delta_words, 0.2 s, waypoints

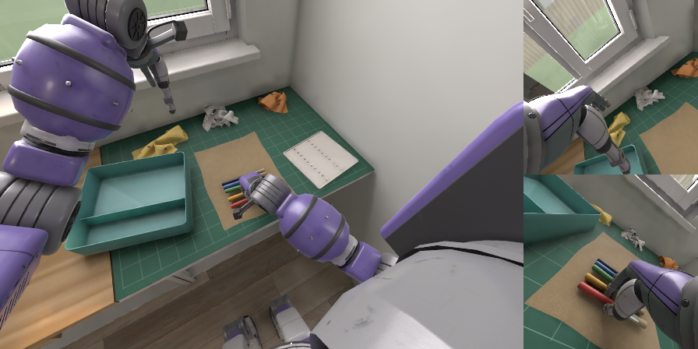R -37 580 295, 0 100 0, -41 0 91, 11, tips 15 34 124, 23 60 125, 7 60 125, -10 43 56. L -230 295 432, 0 100 0, 40 0 -92, 96, tips 15 12 123, 21 -106 124, 4 -106 125, -13 -107 122. Base. Head -23 56. Camera 601, 0 83 55, 100 0 0

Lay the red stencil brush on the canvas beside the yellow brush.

R left 2 away 4 close 11t501510497i499495498m500496498r500500500 L right 0
